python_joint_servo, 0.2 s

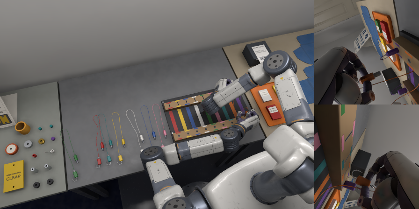R joints 91 25 -136 104 42 -110 79, 498 -326 881, -18 -90 -39, 98 -20 1, 4, tips 18 32 106, 18 59 108, 7 44 66, -10 42 59, -22 41 54. L joints 44 0 -93 106 -10 -43 -21, 349 -290 926, 82 -47 -34, 49 87 -2, 2, tips 18 -35 105, 18 -58 107, 7 -45 63, -11 -43 56, -22 -42 50. Torso joints 706. Base. Camera 87 291 1936, 41 -19 -89, -41 -91 0
right.servo_j([1.587, 0.440, -2.376, 1.810, 0.735, -1.926, 1.377])
right.gripper.move(0.004)
right.move_thumb(0.018, 0.032, 0.106)
right.move_index(0.018, 0.059, 0.108)
right.move_middle(0.007, 0.044, 0.066)
right.move_ring(-0.010, 0.042, 0.059)
right.move_little(-0.022, 0.041, 0.054)
left.servo_j([0.772, -0.008, -1.615, 1.852, -0.166, -0.747, -0.365])
left.gripper.move(0.002)
left.move_thumb(0.018, -0.035, 0.105)
left.move_index(0.018, -0.058, 0.107)
left.move_middle(0.007, -0.045, 0.063)
left.move_ring(-0.011, -0.043, 0.056)
left.move_little(-0.022, -0.042, 0.050)
torso.move(0.706)
base.move(0.000, 0.000, 0.000)

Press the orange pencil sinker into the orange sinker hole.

right.servo_j([1.584, 0.441, -2.372, 1.801, 0.747, -1.918, 1.361])
right.gripper.move(0.001)
right.move_thumb(0.018, 0.033, 0.106)
right.move_index(0.019, 0.055, 0.106)
right.move_little(-0.021, 0.041, 0.053)
left.servo_j([0.751, -0.004, -1.620, 1.831, -0.191, -0.723, -0.360])
left.gripper.move(0.000)
left.move_thumb(0.018, -0.039, 0.103)
left.move_index(0.019, -0.052, 0.104)
left.move_middle(0.007, -0.045, 0.064)
left.move_ring(-0.011, -0.044, 0.055)
